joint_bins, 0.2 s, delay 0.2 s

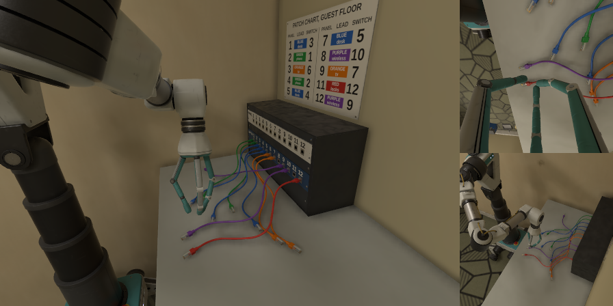R joints 80 45 -109 124 71 -87 112, 421 -209 904, -9 -25 -97, 87 -49 5, 16, tips 0 -29 200, 6 3 200, -6 3 200. Torso joints 481. Base. Camera 395 -685 1262, 22 89 -40, 96 -27 -6

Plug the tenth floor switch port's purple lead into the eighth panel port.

127 136 127 133 129 133 153 22 128 128 128 128 128 128 128 128 128 128 128 128 128
